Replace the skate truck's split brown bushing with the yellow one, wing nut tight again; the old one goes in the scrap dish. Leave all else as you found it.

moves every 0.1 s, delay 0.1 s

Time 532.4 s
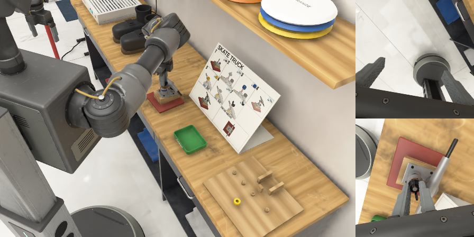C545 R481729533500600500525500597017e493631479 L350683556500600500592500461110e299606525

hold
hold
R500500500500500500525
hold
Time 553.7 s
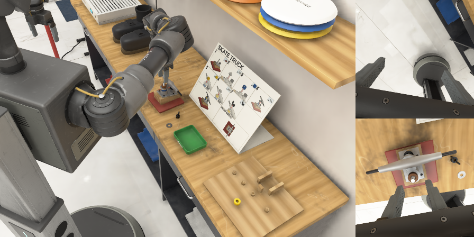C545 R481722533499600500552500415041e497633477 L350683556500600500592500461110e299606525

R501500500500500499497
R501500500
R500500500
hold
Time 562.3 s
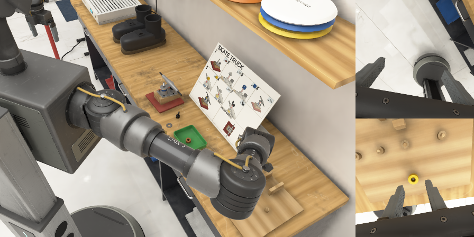C545 R551740389500600500552500415040e531645339 L350683556500600500592500461110e299606525

R501518502
R500520501
R500518501
R500513500
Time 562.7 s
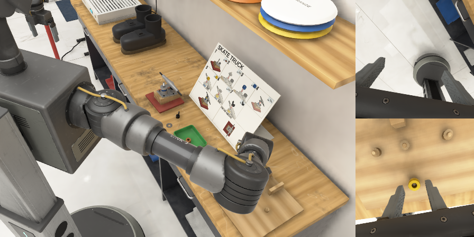C545 R551748390500600500552499415040e534645343 L350683556500600500592500461110e299606525

R500506500
R500502500
hold
R500500500500500500475
hold
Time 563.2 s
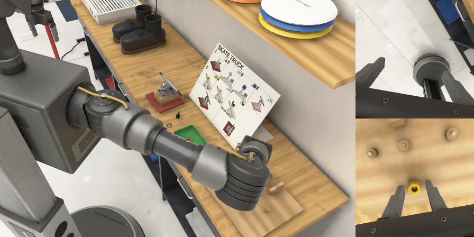C545 R552750390500600500552500415040e534645344 L350683556500600500592500461110e299606525

hold
hold
hold
hold
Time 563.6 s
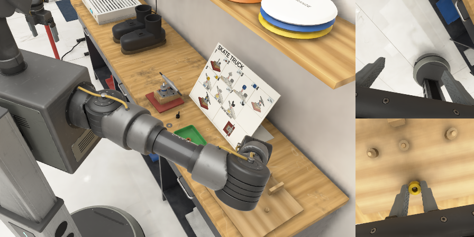C545 R552750390500600500552500415023e534645344 L350683556500600500592500461110e299606525

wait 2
R499491502
R497483506
R490481520
R483485534
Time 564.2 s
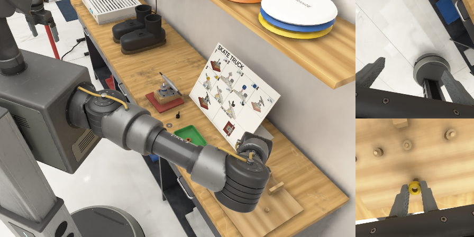C545 R551746392500600500552500414023e534645343 L350683556500600500592500461110e299606525

R478488546
R477489550
R476489551
R475489551
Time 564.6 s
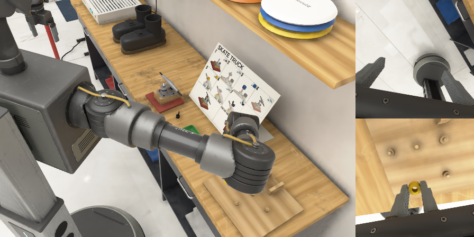C545 R542741409501600500552499414023e539644354 L350683556500600500592500461110e299606525

R474489551
R475489550e515495554
R475489550e512492557
R476489551
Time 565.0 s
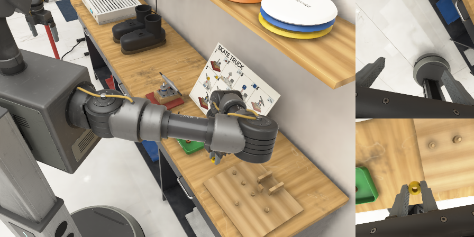C545 R532737430501600500552499414023e546643374 L350682556500600500592500461110e299606525

R475489551
R475489550
R475488551
R476489551e493490558
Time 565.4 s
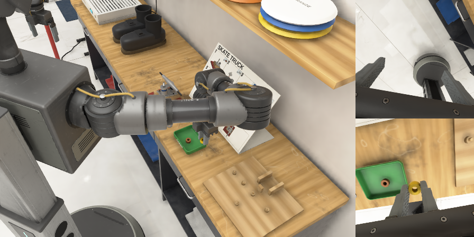C545 R521732453500600500552499414023e547640404 L350683556500600500592500461110e299606525

R475489551e489484558
R475489550e484483558
R475488550e482486554
R475489551
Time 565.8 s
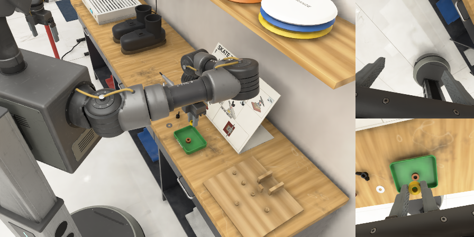C545 R512728470500600499552499415023e543635422 L350683556500600500592500461110e299606525

R475489551e476487549
R476489551e472483548
R476488551e470484545
R475488552
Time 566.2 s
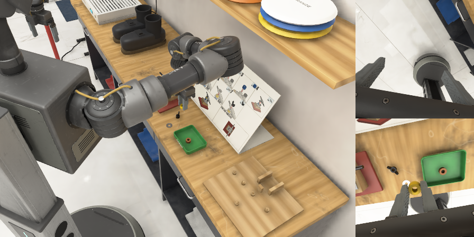C545 R501723493500600500552500415023e530629447 L350682556500600500592500461110e299606525

R475489550
R476489550
R476489550
R476489550501499500500
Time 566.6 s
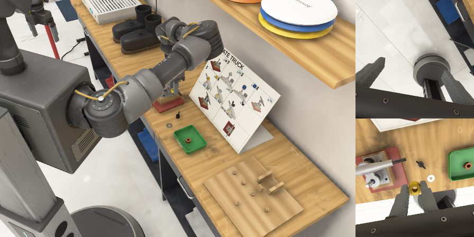C545 R492719511500600499552499414023e520627459 L350683556500600500592500461110e299606525

R476489548
R478491545
R483497534
R490502521
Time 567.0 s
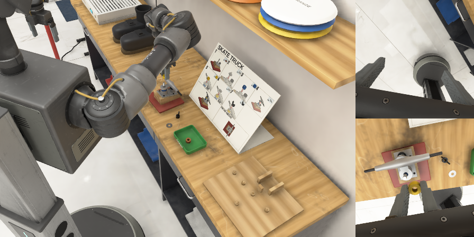C545 R482715531500600500553500415023e499627475 L350683556500600500592500461110e299606525

R496503510
hold
hold
hold
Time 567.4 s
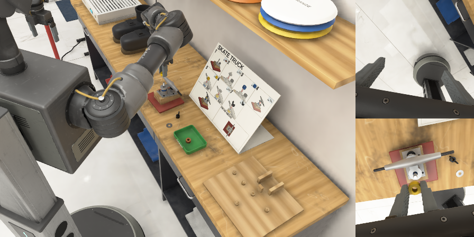C545 R481716534500600500553500415023e496628477 L350683556500600500592500461110e299606525

hold
R501509500
R501518499
R501524499
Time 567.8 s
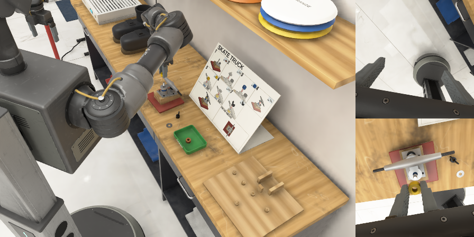C545 R481718534500600500553500415023e496629477 L350683556500600500592500461110e299606525

R501523500
R500518500
R500513500
R500511500
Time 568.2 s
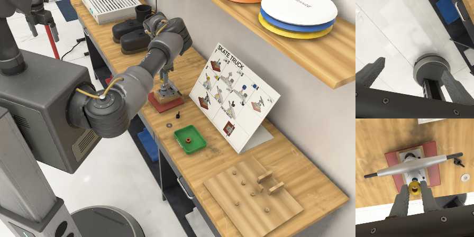C545 R481727534500600500553500415023e496635478 L350683556500600500592500461110e299606525

R500513499
R500514499
R500513500500500500517
R500509500
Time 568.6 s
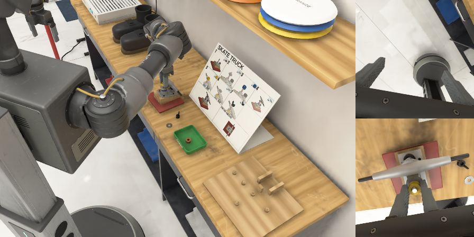C545 R481731533500600500553500415023e495638478 L350683556500600500592500461110e299606525

hold
hold
hold
hold
R501491499
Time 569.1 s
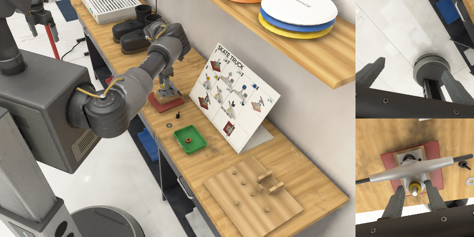C545 R481733533500600500553500415040e495640478 L350683556500600500592500461110e299606525

R501481496e507483496
R502472484
R504470469500500500505
R507474456
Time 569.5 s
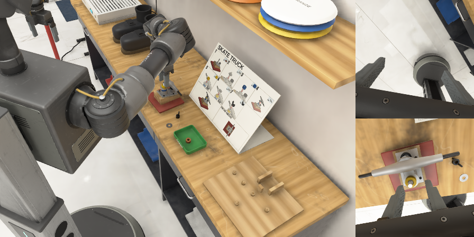C545 R482724528501600500553500415040e502632474 L349683557500600500592500461110e299606525

R508483448
R508502446
R508520449
R506536455e527520478
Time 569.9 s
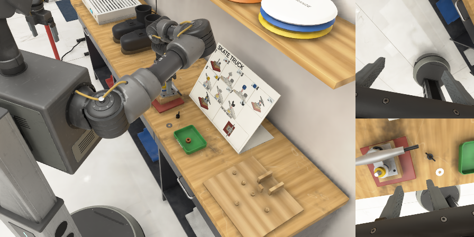C545 R485723507501600501552500415045e518630462 L350682556500600500592500461110e299606525

R505543461e520525483
R504545466e514527487
R504544470
R503536479
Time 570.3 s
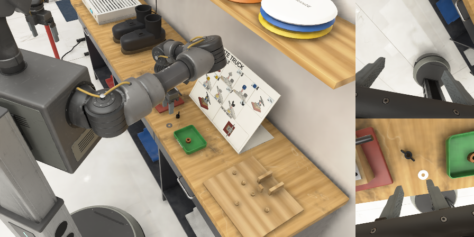C545 R487738495500600500552500415045e523638457 L350683556500600500592500461110e299606525

R502526488
R501513496
R500505499
hold
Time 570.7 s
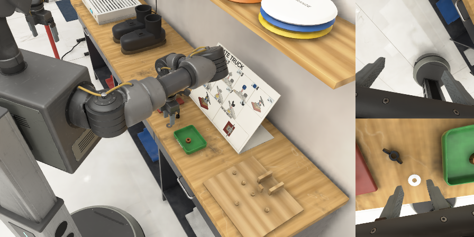C545 R488747490500600500552500415045e525646455 L350683556500600500592500461110e299606525

hold
hold
R500505500
R500511500
R500516500
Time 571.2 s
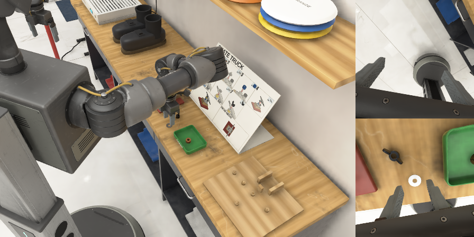C545 R488749490500600500552500415045e525646455 L350683556500600500592500461110e299606525

R500517500
R500515500
R500511499
R500506500
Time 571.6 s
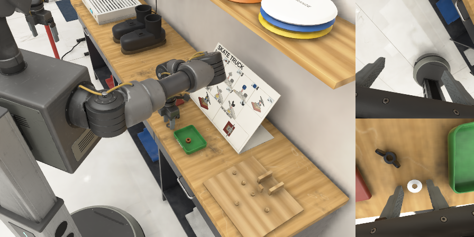C545 R488755490500600500553500415045e524651455 L350683556500600500592500461110e299606525

hold
hold
R500501500500501500476
hold
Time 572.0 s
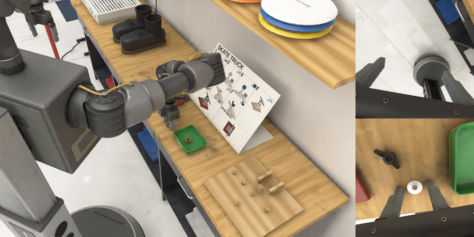C545 R488756490500600500552500415044e524652455 L350683556500600500592500461110e299606525

hold
hold
hold
hold
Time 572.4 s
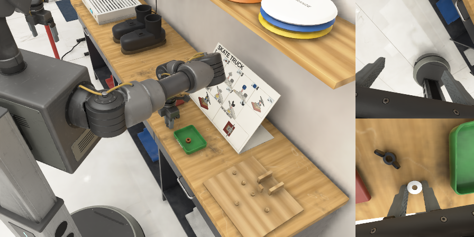C545 R488756491500600500552500414027e524652455 L350683556500600500592500461110e299606525

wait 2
R500494502
R499485506
R497475517
R495470528
R494466537
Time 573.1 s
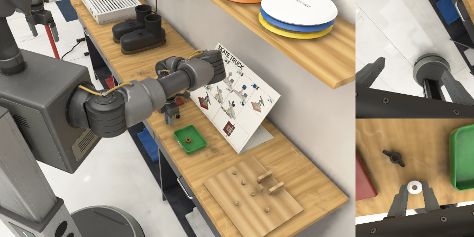C545 R488751493500600500552500415027e523649456 L350683556500600500592500461110e299606525

R494464541e480474522
R494464542
R494463542
R493463541
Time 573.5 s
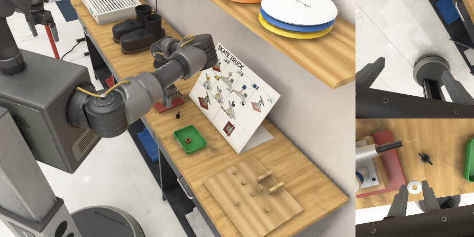C545 R485737509500600500552500415027e516639464 L350683556500600500592500461110e299606525

R493464541
R494466539
R495469536
R496480527
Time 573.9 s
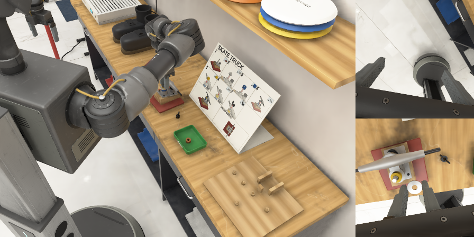C545 R483722525500600500552500414027e504631472 L350683556500600500592500461110e299606525

R497490519
R499498509
hold
hold
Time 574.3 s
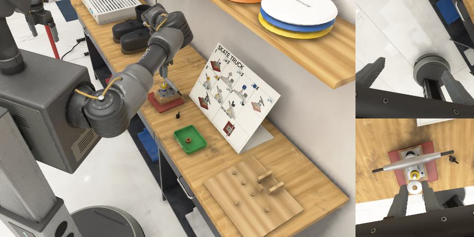C545 R481717533500600500552500415027e496629477 L350683556500600500592500461110e299606525

hold
hold
R500510500
R500519499
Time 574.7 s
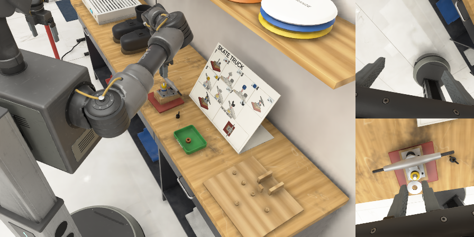C545 R481717533500600500552500414027e496630477 L350683556500600500592500461110e299606525

R500525499
R501522500
R501515500
hold
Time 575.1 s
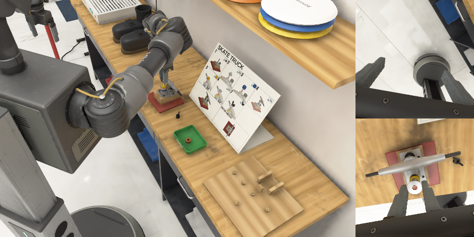C545 R481726533500600500552500414027e496636478 L350683556500600500592500461110e299606525

hold
hold
hold
R500501500
R500503500
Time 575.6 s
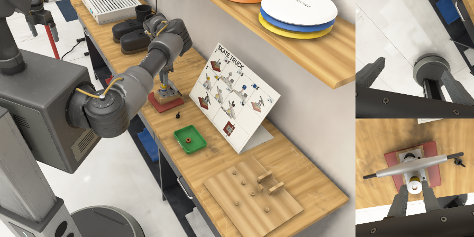C545 R481727533500600500552500414027e496636478 L350683556500600500592500461110e299606525

R499505500
R500506500
R500508500
R500509499500500500517
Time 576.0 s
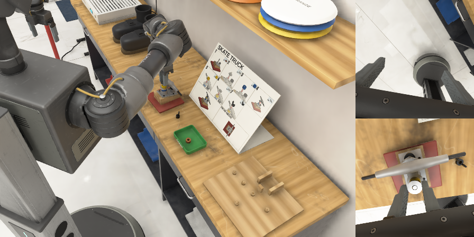C545 R481728533500600500552500414027e495637478 L350683556500600500592500461110e299606525

hold
R500502500
hold
hold
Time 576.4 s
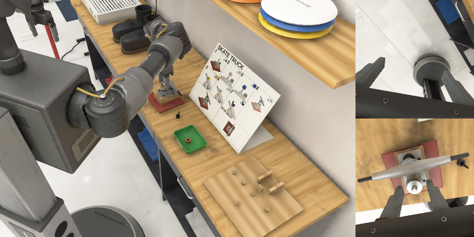C545 R481731533500600500552500414044e495639478 L350683556500600500592500461110e299606525

hold
R500491499500499500500
R502482495500498500500
R509473484500493500500
R517473470500488500503e534471477
